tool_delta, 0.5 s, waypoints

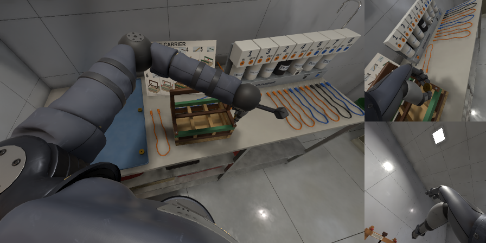R 137 -264 270, 23 2 97, -5 -100 3, 96, tips 15 -12 123, 21 106 124, 4 106 125, -13 107 122, -28 104 102. L 227 461 348, -1 100 0, -47 0 -88, 19, tips 15 -29 125, 24 -62 125, 7 -63 125, -10 -42 58, -22 -41 52. Base. Head 25 55. Camera 643, 0 82 57, 100 0 0

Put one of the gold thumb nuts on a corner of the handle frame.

R500500500i500500500r500500500 L505495517500501501485t500493498i499503499m500504498r500500500l500500500 B500500500 E501499
